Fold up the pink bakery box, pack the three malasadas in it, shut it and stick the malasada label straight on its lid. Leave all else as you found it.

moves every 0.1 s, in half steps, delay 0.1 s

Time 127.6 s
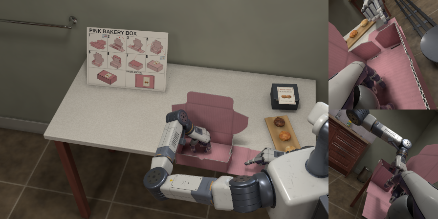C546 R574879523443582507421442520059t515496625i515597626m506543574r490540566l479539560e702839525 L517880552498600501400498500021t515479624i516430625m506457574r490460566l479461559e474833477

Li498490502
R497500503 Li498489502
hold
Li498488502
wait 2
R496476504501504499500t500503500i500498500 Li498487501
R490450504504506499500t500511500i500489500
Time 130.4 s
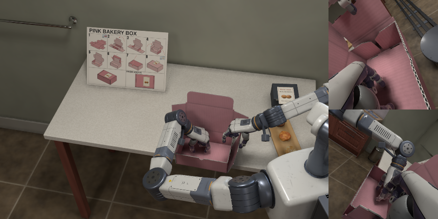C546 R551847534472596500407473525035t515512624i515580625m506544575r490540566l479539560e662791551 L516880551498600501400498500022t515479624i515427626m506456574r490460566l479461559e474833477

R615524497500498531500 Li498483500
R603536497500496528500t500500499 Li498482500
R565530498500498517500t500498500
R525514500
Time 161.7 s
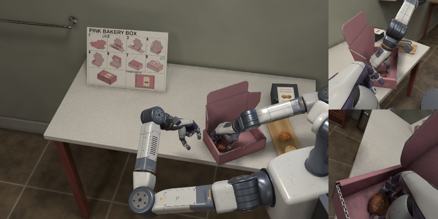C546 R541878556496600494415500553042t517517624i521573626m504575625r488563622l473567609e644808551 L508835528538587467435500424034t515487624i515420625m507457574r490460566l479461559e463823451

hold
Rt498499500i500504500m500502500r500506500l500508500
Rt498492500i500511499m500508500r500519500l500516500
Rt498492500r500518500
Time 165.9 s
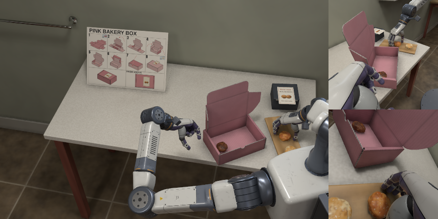C546 R612877567497600494414500552072t515503624i521591626m504591625r487591622l472593608e708802532 L508835528538587467435500424034t515487624i515420625m507457574r490460566l479461559e463822451

R500500500
hold
Rt502507500i500493500m500492500r500494500l499498501
Rt503515500i500482500m500486500r500483500l496494502
Rm500486500r499485501l496490503
Rt501508500r499487500l498491502
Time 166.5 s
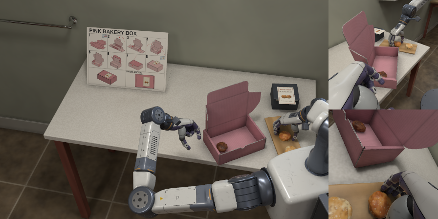C546 R612877567497600494414500552058t516510625i521582626m504583625r487584622l471590609e708802532 L508835528538587467435500424034t515487624i515420625m507457574r490460566l479461559e463822451

Rr500487500l500492501
Rr501488499l501494500
Rl502494500
Rl502494500
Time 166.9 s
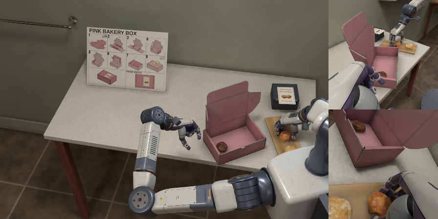C546 R612877567497600494414500552042t517517625i521574626m504575625r487566622l469578611e708802532 L508835528538587467435500424034t515487624i515420625m507457574r490460566l479461559e463822451

Rl502494499
Rl502495499
Rl501496499
Rl501497499
hold
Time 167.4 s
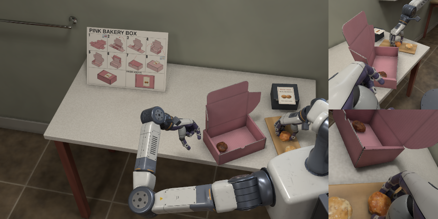C546 R612877567497600494414500552042t517517625i521574626m504575625r488563622l472569610e708802532 L508835528538587467435500424034t515487624i515420625m507457574r490460566l479461559e463822451

hold
R500490500
R500480500
R500464500
R499452499
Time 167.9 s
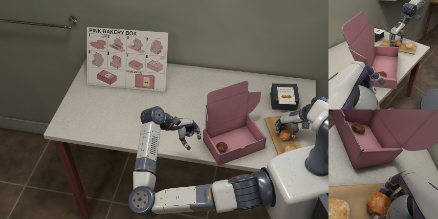C546 R612875567497600494414500552042t517517625i521574626m504575625r488563622l472568609e709802532 L508835528538587467435500424034t515487624i515420625m507457574r490460566l479461559e463822451

R500436500
R500430500
R500450500
hold
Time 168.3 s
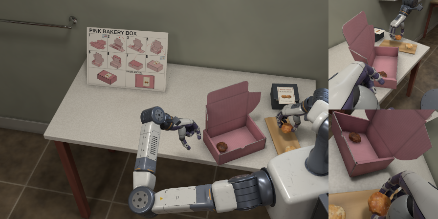C546 R612861567496600494414500552042t517517625i521574626m504575625r488563622l472568609e711797530 L508835528538587467435500424034t515487624i515420625m507457574r490460566l479461559e463822451

hold
hold
R500500500
hold
R493496501
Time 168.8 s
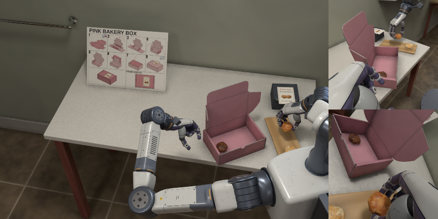C546 R612861567497600494414500552042t517517625i521574626m504575625r488563622l472568609e711796530 L508835528538587467435500424034t515487624i515420625m507457574r490460566l479461559e463822451

R460478516e466482528
R422458529500502500500
R396462523
R391480506
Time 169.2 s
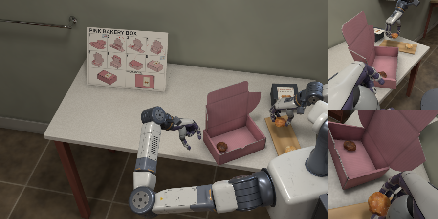C546 R602855571497600494415500552042t517517625i521574626m504575625r488563622l472568609e704794535 L508835528538587467435500424034t515487624i515420625m507457574r490460566l479461559e463823451

R384492487e405492551
R377498477e395492547
R373502470501502501500e386496541
R380504469e388502531
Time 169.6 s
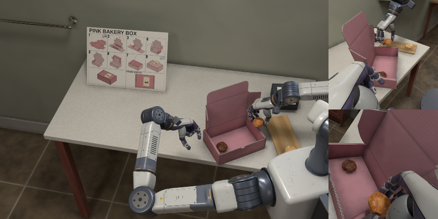C546 R577854568497600494415501553042t517517625i521574626m504575625r488563622l472568609e683792546 L508835528538587467435500424034t515487624i515420625m507457574r490460566l479461559e463822451

R400504472e411504520
R424510476e431508512
R451540484e446526508
R466570488e460542505
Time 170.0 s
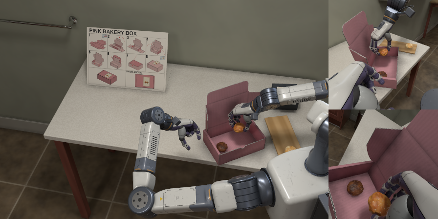C546 R558856563496600494415500553042t517517625i521574626m504575625r488563622l472568609e664792551 L508835528538587467435500424034t515487624i515420625m507457574r490460566l479461559e463822451

R482580493e475546502 Le500502500
R493570498
R499556501
R501550499
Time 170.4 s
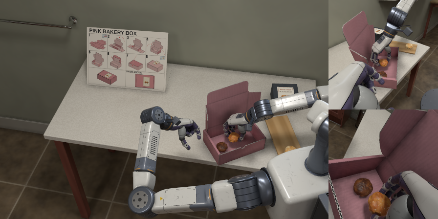C546 R554871562496600494415500553042t517517625i521574626m504575625r488563622l472568609e657801552 L508835528538587467435500424034t515487624i515420625m507457574r490460566l479461559e463822451

R501540499
R500532500
R500518500
hold
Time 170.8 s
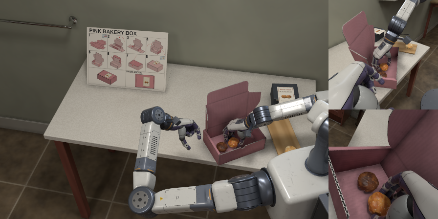C546 R554879562496600494415500553042t517517625i521574626m504575625r488563622l472568609e657807551 L508835528538587467435500424034t515487624i515420625m507457574r490460566l479461559e463822451

R500498500
hold
hold
hold
Rt497492500i500511500m500508501r500520500l500515500
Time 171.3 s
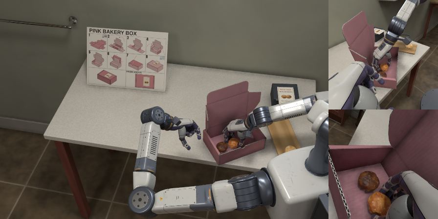C546 R554879562496600494415500553042t517517625i521574626m504575625r488563622l472568609e657807551 L508835528538587467435500424034t515487624i515420625m507457574r490460566l479461559e463822451

Rt497491499i500512499m500508500
Rt498494500i500509500l501511500
Rt500499500i500501500r500505500l500506500
Rr500502500
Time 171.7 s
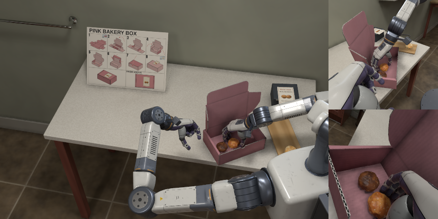C546 R554879562496600494415500553058t515510624i521584625m504582625r488582622l473582609e657807551 L508835528538587467435500424034t515487624i515420625m507457574r490460566l479461559e463822451

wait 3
R500496500
R500490500
R500466500
R500432500e508454503
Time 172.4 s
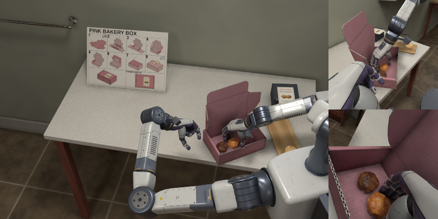C546 R554878562496600494415500553057t515511624i521583626m504583625r488583622l472586610e657807551 L508835528538587467435500424034t515487624i515420625m507457574r490460566l479461559e463822451

R514410503e520436503
R541406510
R572430514500498500500
R600458517500492500500
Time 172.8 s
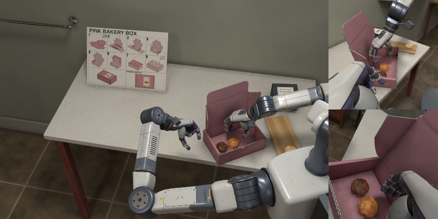C546 R558862562496600494415500553057t515511624i521583626m504583625r488583622l472586610e662796552 L508836527538587467435500424034t515487624i515420625m507457574r490460566l479461559e463822451

R624486513499486499500
R640494509499478499500e631494457
R634496498499472499500e622494448
R622498485500470500500e610502444
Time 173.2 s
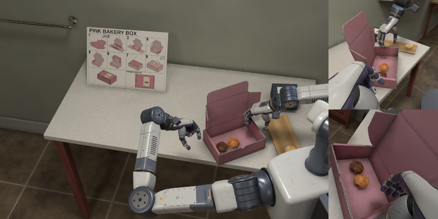C546 R582856565497600494411500545057t515511624i521583626m504583625r488584622l472586610e686793546 L508835528538587467435500424034t515487624i515420625m507457574r490460566l479461559e463822451

R602504467499464501500e591512445
R587508452499458499500
R576516435499452499500
R566520422499446499500
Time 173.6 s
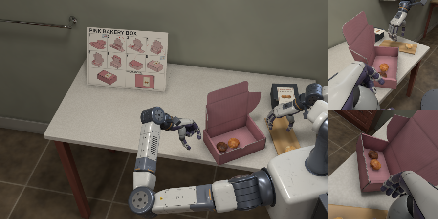C546 R604856559498600494402499522057t515511624i521583626m504583625r488584622l472586610e706794534 L508835528538587467435500424034t515487624i515420625m507457574r490460566l479461559e463822451

R550520431499454499500
R523510464
hold
hold
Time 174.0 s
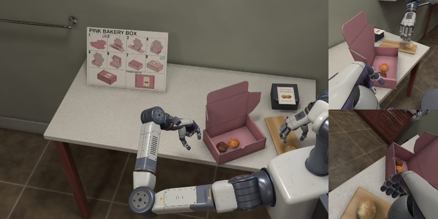C546 R615859546500600494400500493057t515511624i521583626m504583625r488584622l472586610e714798527 L508835527538587467435500424034t515487624i515420625m507457574r490460566l479461559e463822451

hold
hold
R501526499t500494500i500506500m500506500r500506500l500505499
R503552500t500492500i500507500m500508500r500508500l500507498
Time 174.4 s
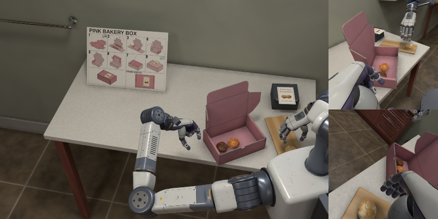C546 R614859546501600493400500493057t515511624i521583626m504583625r488584622l472586610e714798527 L508835528538587467435500424034t515487624i515420625m507457574r490460566l479461559e463822451

R503560500i500506500e496518504
R501550501500498500500e494512506
R500542500t500499500
R501536499
